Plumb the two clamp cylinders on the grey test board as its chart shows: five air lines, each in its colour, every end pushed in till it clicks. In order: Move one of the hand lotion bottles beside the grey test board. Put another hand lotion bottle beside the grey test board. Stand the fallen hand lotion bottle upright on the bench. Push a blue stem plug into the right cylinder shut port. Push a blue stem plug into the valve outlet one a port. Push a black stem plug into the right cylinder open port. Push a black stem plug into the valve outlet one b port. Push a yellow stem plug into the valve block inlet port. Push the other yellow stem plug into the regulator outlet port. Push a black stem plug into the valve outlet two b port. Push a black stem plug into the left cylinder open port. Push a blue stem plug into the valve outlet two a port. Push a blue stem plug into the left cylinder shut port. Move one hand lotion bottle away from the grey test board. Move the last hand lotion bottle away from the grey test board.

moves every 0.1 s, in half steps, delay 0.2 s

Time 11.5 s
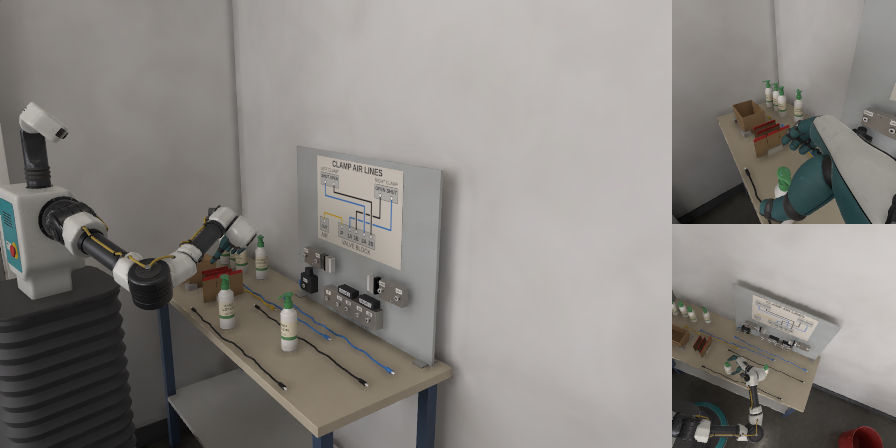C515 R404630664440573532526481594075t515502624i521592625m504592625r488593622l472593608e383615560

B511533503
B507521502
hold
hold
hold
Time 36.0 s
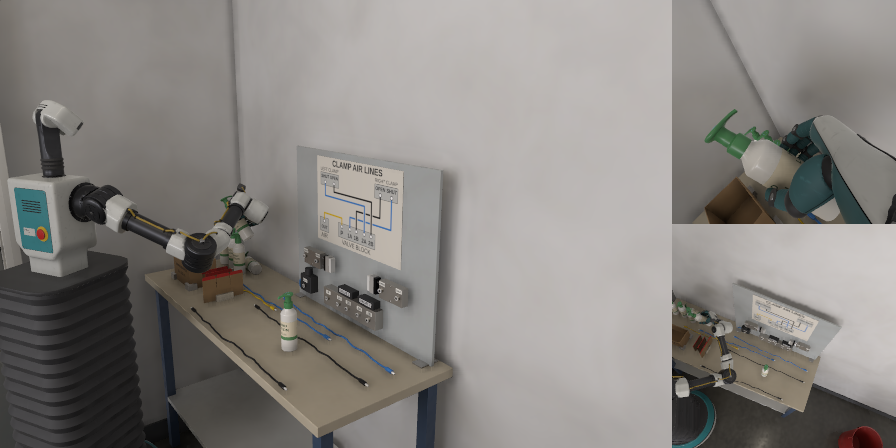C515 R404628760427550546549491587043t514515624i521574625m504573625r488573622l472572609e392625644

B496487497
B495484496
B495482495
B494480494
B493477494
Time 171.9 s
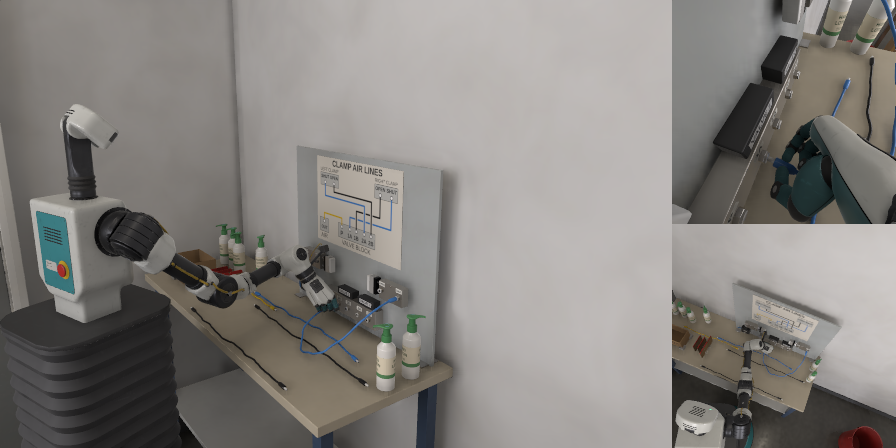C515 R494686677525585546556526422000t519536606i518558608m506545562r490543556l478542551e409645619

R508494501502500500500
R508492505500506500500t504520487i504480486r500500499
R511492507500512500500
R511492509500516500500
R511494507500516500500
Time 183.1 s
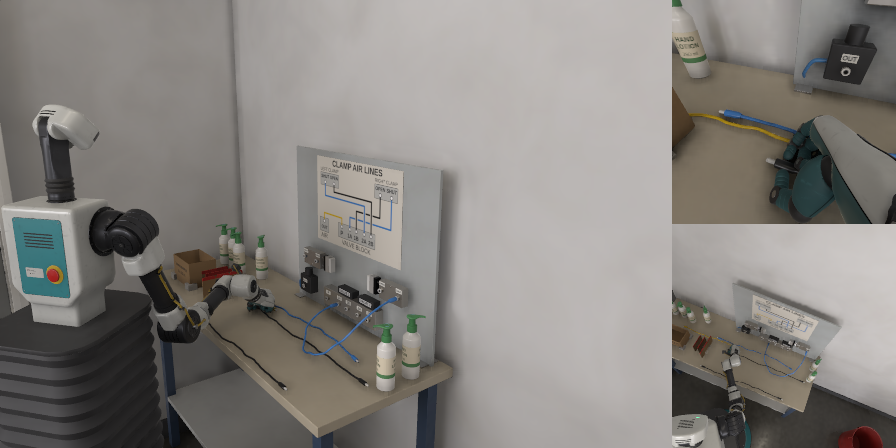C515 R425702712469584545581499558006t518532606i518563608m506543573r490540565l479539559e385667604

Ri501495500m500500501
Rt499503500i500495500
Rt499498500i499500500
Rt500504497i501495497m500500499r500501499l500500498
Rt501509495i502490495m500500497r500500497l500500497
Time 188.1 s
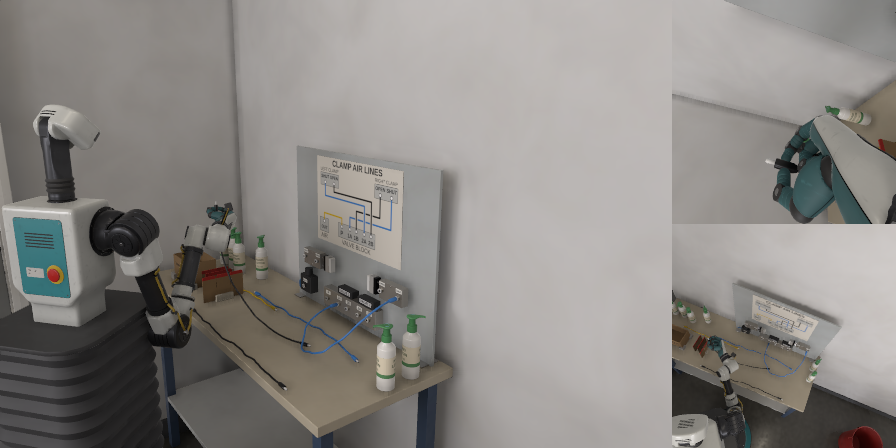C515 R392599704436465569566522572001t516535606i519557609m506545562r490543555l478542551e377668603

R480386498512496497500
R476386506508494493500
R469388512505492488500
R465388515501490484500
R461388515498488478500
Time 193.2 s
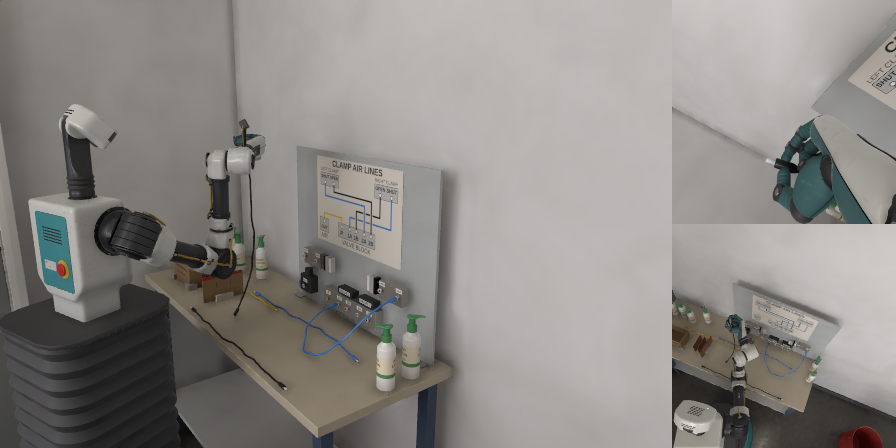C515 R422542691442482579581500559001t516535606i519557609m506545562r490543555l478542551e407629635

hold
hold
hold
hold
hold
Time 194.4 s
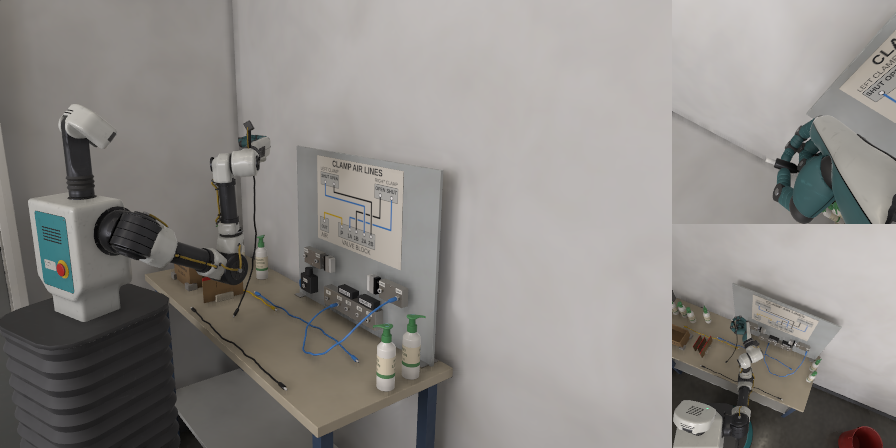C515 R430543682443481580581499558001t516535606i519557609m506545562r490543555l478542551e426633618

R542536449494498498500
R542558473488504499500i501492495
R544578495482512499500t501507497i501492496
R535590513476520500500
R528588522470524500500
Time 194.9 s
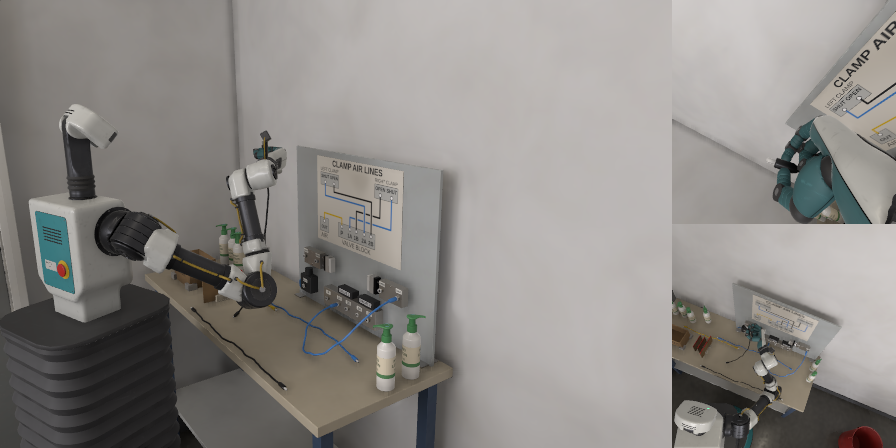C515 R444554670444487582583502556001t516535606i518557609m506545562r490543555l478542551e442635583

R516584523468526504500t502508496
R510580519468526506500t502509496i502490495
R505576512469526510500t502511495i502489494
R506574506469524512500t503512494i503488492
R510572501469524514500t503513494i503487492
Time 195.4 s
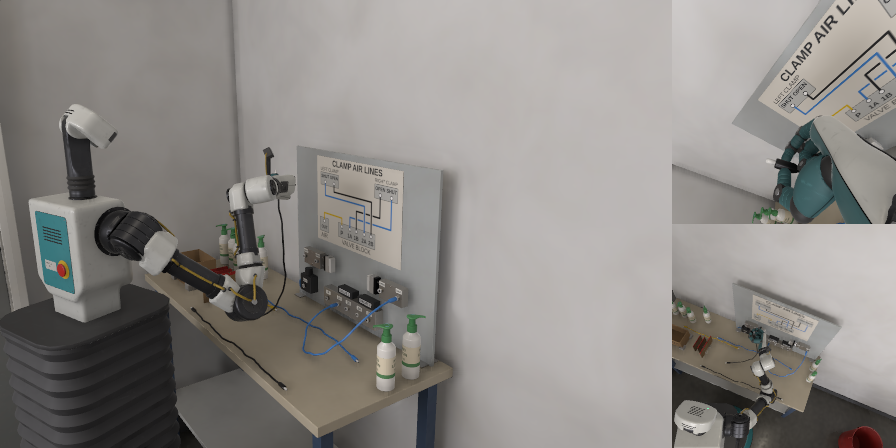C515 R451577674462508592592517536000t515535606i518557609m506545562r490543555l478542551e430646594

R514572499467526515500t503514493i503486491
R522570496469526512500
R528568496469526510500
R542570493469528508500
R552566492470530504500
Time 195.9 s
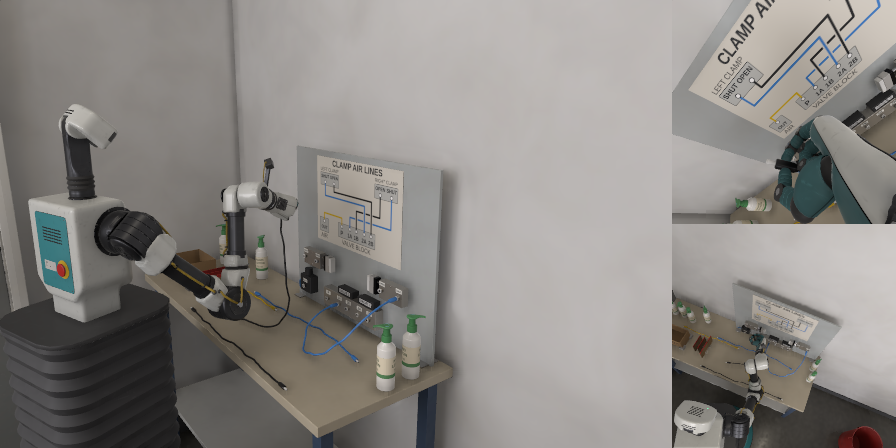C515 R456597674480529594594534509000t514536606i519556609m506545562r490543555l478542551e418650607

R565562489470530498500
R577558486469530494500
R585552479471528488500
R592548475473526484500
R594546469473524482500
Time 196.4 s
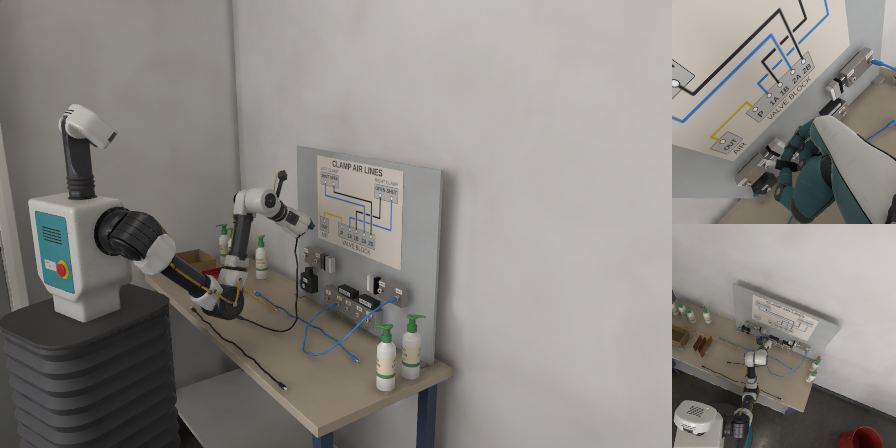C515 R473615671503552585592533477000t514536606i519556609m506545562r490543555l478542551e416650608

R594544465471524484500
R587546459469524484500
R583548453469526486500
R578552446469528488500
R572552442469528490500
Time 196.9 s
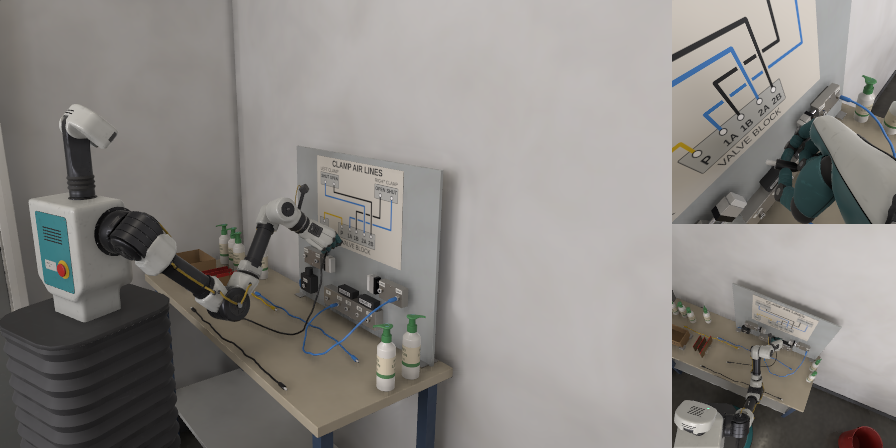C515 R497628662526570566587512453000t514536606i519556609m506545562r490543555l478542551e421650603

R565554439469528492500
R559554435469528492500t505513493
R553554432471530494500
R545554430471530494500
R533546435476526496500t504512495i502487492
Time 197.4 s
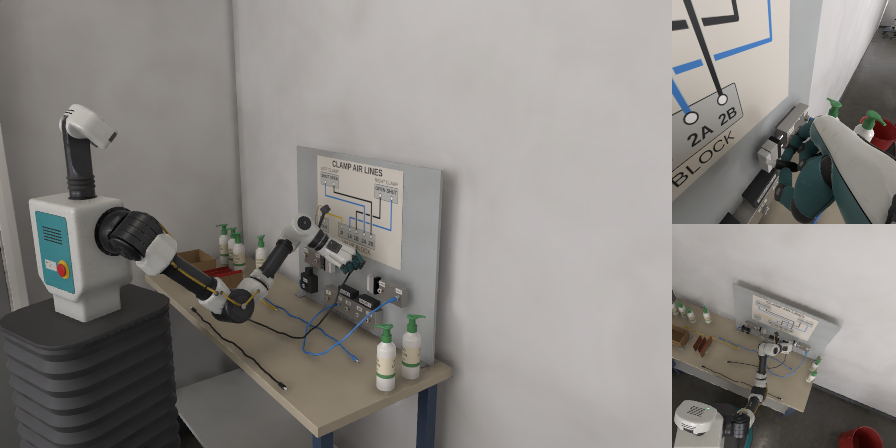C515 R516644645544582537574491433000t515536605i519556609m506545562r490543555l478542551e425649598

R524540444478524498500t503508497i501491495
R515528455484520497500t503506498i501492496
R509520467488514497500
R503508482t502507497
R499502492496504500500t501507497
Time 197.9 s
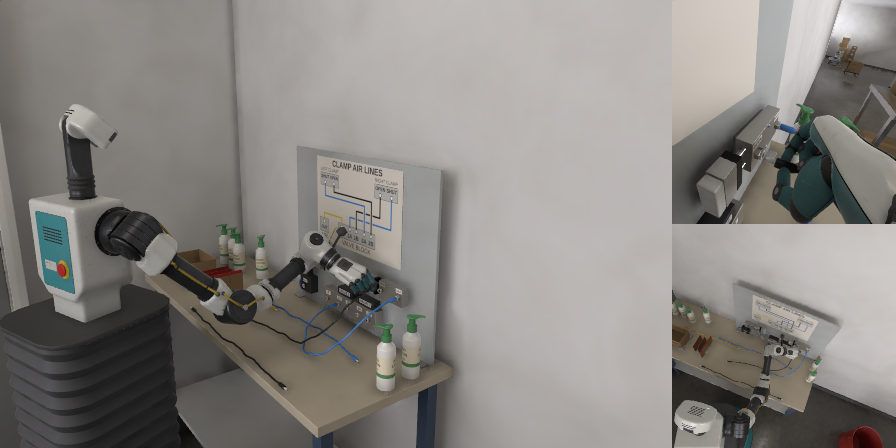C515 R524655630551585512558476422001t517535606i519557609m506545562r490543555l478542551e426649596

hold
R496496500500500500500
R496496500
hold
hold
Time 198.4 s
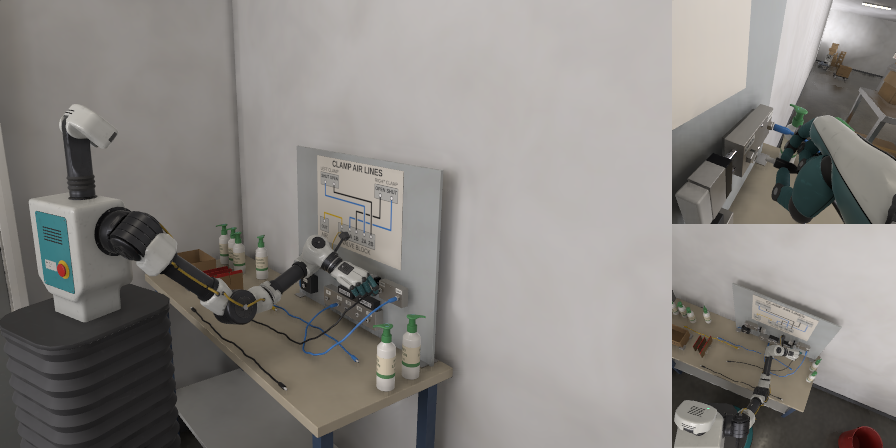C515 R524656629551585509557474422001t517535606i519557609m506545562r490543555l478542551e426649596

hold
hold
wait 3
R504500506
R511504511
R513504511
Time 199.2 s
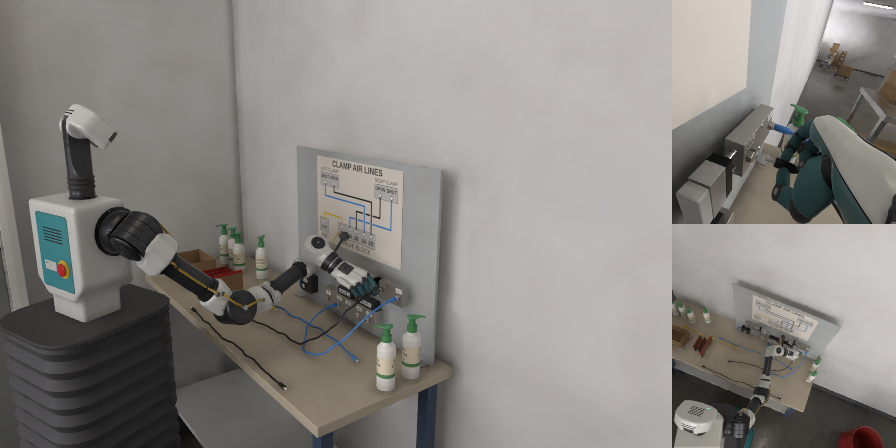C515 R524656629551585509557474422001t517535606i519557609m506545562r490543555l478542551e426649596

R509500507
R502496504
R498492504502500498500
hold
R496492504
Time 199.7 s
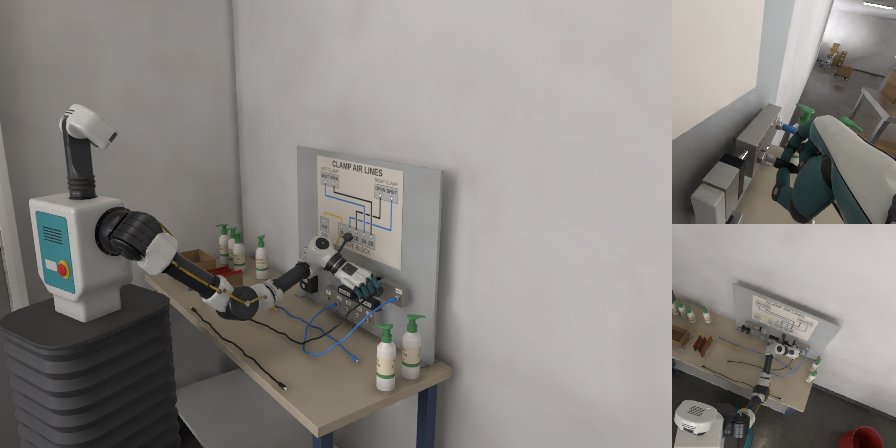C515 R527657631551585509557474422001t517535606i519557609m506545562r490543555l478542551e427647599

R498492504
hold
Rt501508497i501491494
R498494502t501510496i502489493
Rt501511495i502488492
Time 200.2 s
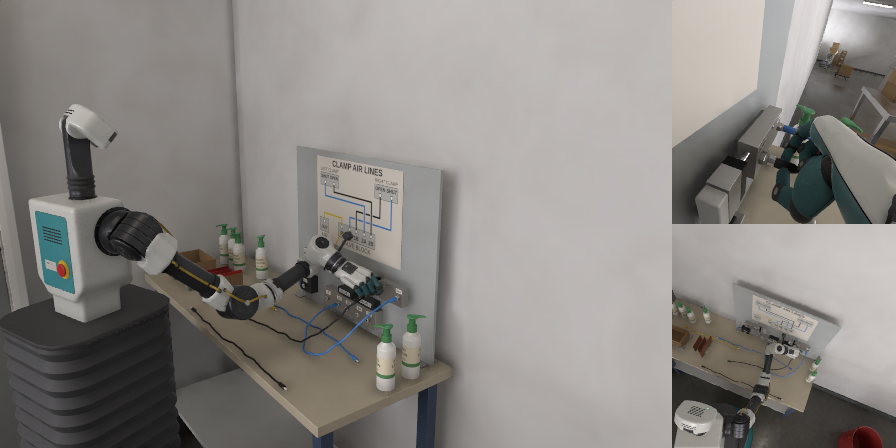C515 R527656631552585509556474421001t517535606i519557609m506545562r490543555l478542551e427646599

Rt502512494i502487491
Rt502513493i499486490
Ri500485491
Rt503513494i503487492
Rt503514493i503486491
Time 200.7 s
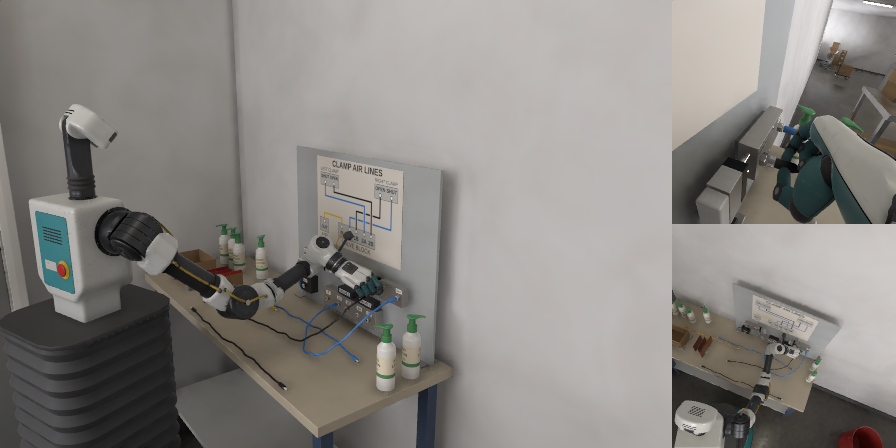C515 R527656632552585509556474421000t516536606i518557608m506545562r490543555l478542551e427646600

hold
hold
hold
R498494502500504498500
R498492502502506498500t503519488i504481487m500500501
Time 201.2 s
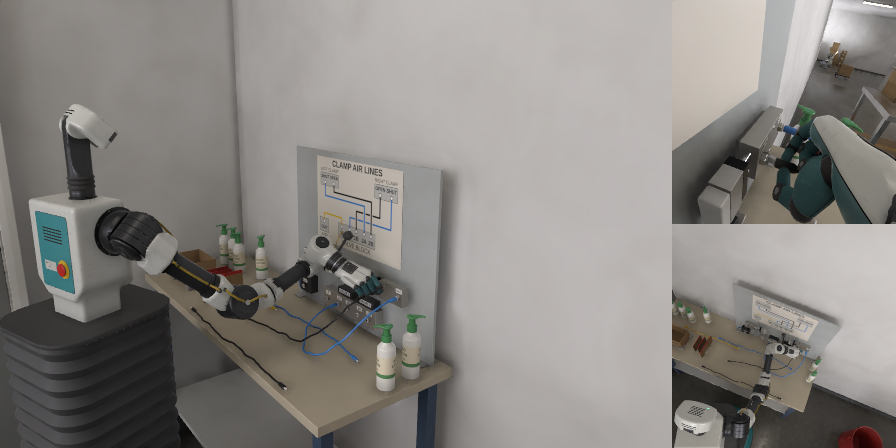C515 R527656632552585509556474421000t516536607i519557608m506545562r490543555l478542551e427646600

R500490506502508498500t504521487i504480486
R505492508502508496500
R507494510502510496500
R507494510504512494500
R507492511504512494500
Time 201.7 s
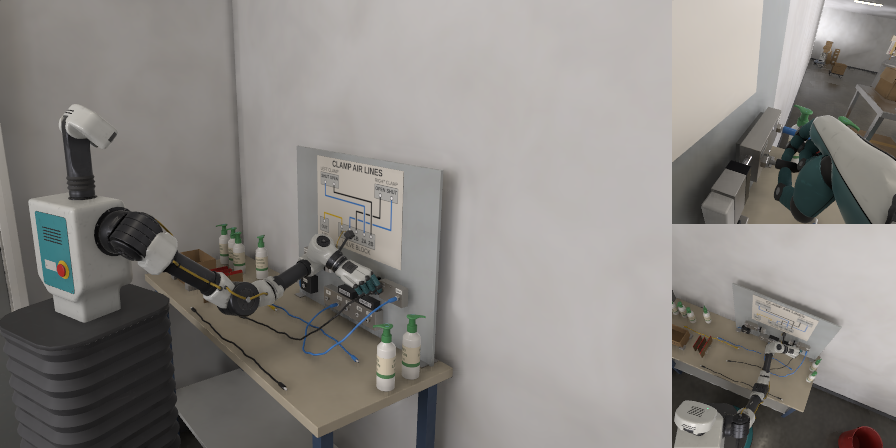C515 R528656632554584507551474418000t514536606i519557608m506545563r490543555l478542551e428644603

R507494511504512494500
R509494513504512494500
R509494515504510494500
R511496515504506496500
R511496513
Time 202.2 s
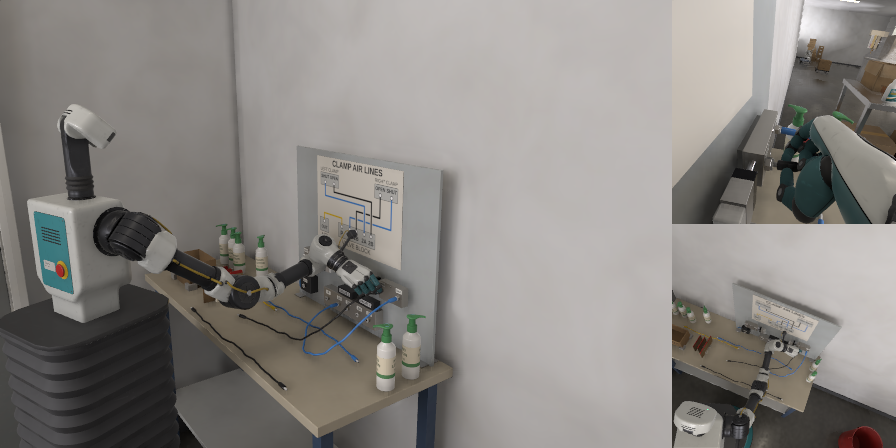C515 R529656633558581503540474412000t512537606i519557608m506545563r490543555l478542551e428640607

hold
hold
R498494504t508519488i504481487
R492494499t508517490i504482489
R490494499t507516491i503483490
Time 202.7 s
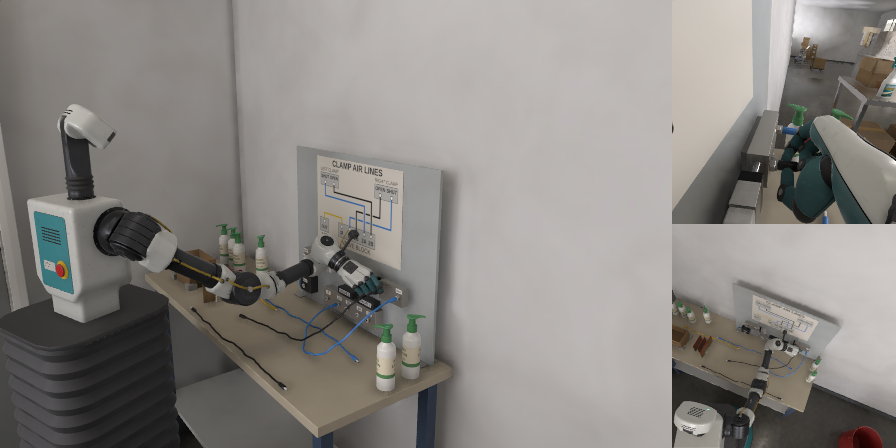C515 R530656633559580503538475411000t512537606i519557608m506545563r490543555l478542551e428640608

Rt505512493i503487493
Rt501504498i501495498
Rt499499500i500501500
Rt499497499i500503499
Rt500495499i500504499
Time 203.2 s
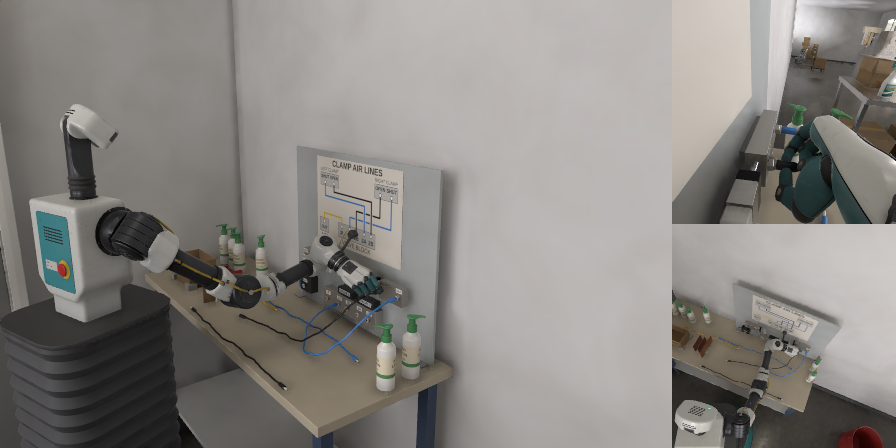C515 R529656633559580503538475411000t513536606i518557609m506545563r490543555l478542551e428641607

Rt501490501i499509499m500499505r500498504l500498504
Rt503493502i499509499m500498507l500499503
Rt503497500i499505499m500499507r500498507l501498506
Rt503500500i499500500m500500506r500500504l501500503
R490486499i500499500r500500502l500500503
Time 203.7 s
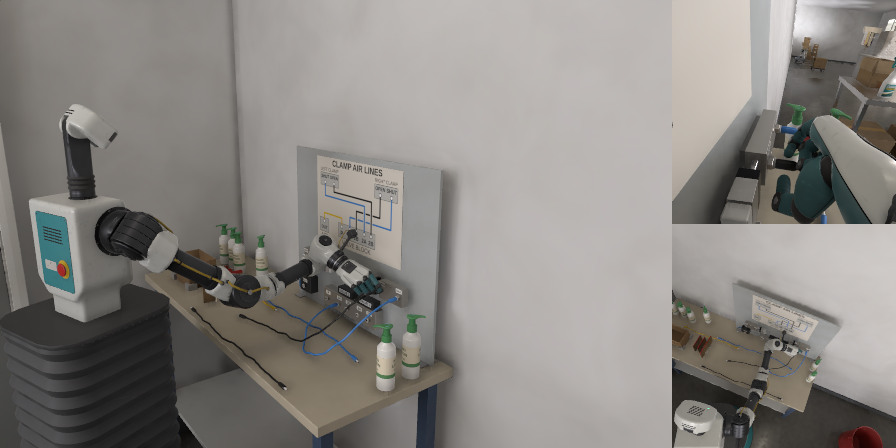C515 R529656634559580503539475411014t515527607i517569607m506543570r490541560l478540555e428641607

R482474497t501500500i500499500r500500502l500500502
R472462498m500500501
R470460498r500500502
R478470500r500500502l500500501
R490486499
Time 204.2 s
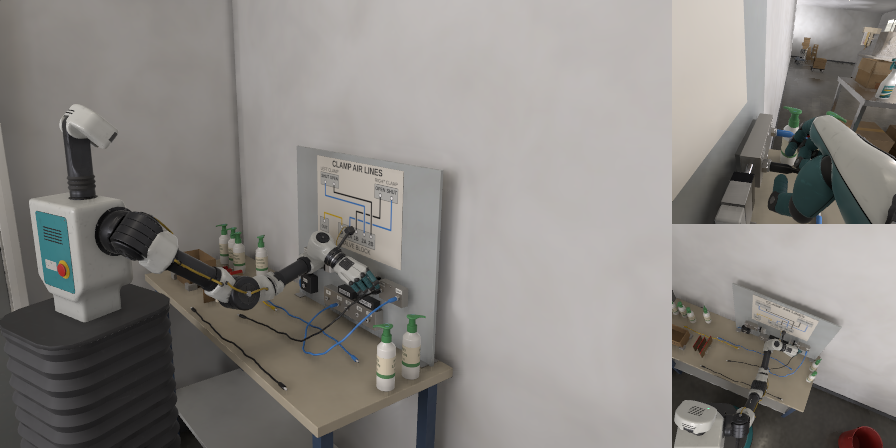C515 R525651633559580503539475411013t517527607i517567607m506543574r490541564l478540558e427643606

hold
hold
hold
hold
R498494498
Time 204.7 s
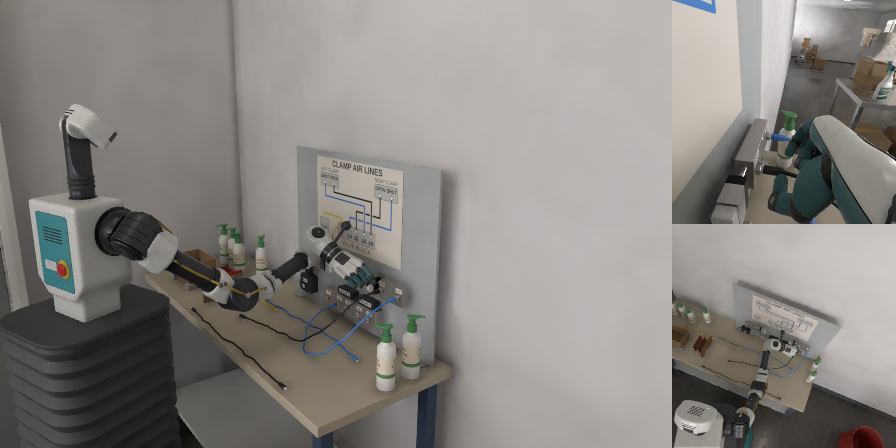C515 R524649633559580503539475411013t517527606i517567607m506543574r490541566l478540559e426643606

hold
R498494500
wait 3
R484482499500498500500
R472470500500492500500
R468474502500484502500
R472488504500476502500
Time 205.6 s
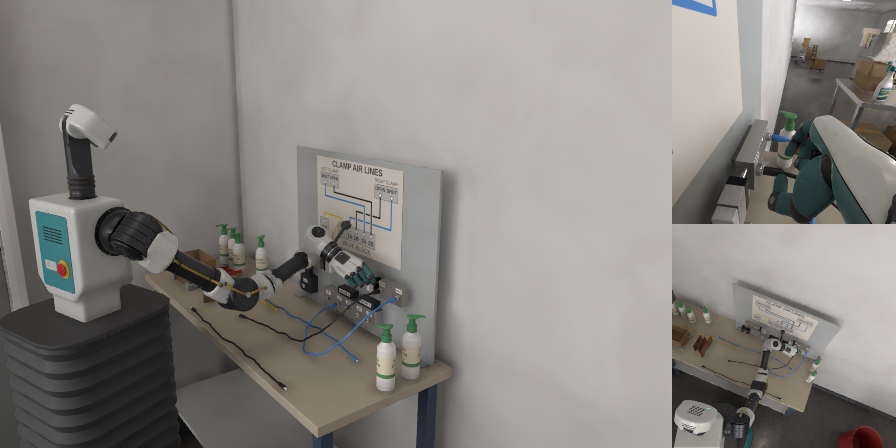C515 R523647633559580504540475412013t517527606i517567607m506543574r490541566l478540559e426644605

R478502506500470502500
R480508506500466502500
R476514504500464500500
R472516500502464498500
R466514503502466500500
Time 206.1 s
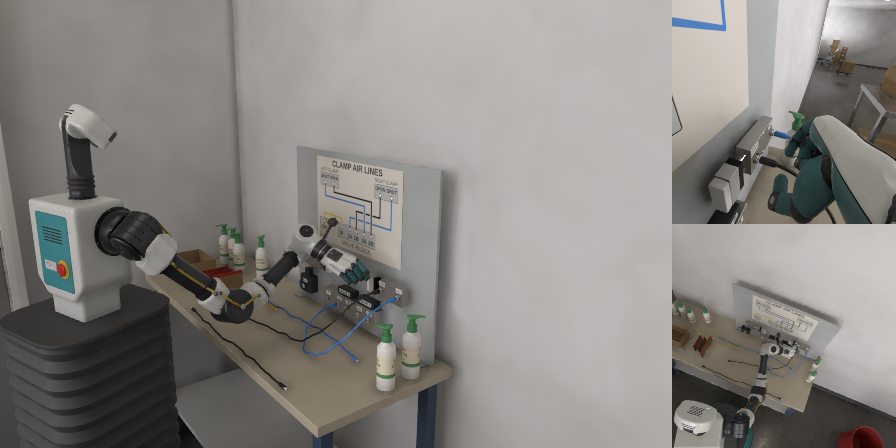C515 R517646635555581517560476424013t517527606i517567607m506543574r490541566l478540559e422652596

R464506507502466504500
R467498515502466506500
R469492518502466506500
R473488518500472506500
R477488514500478504500
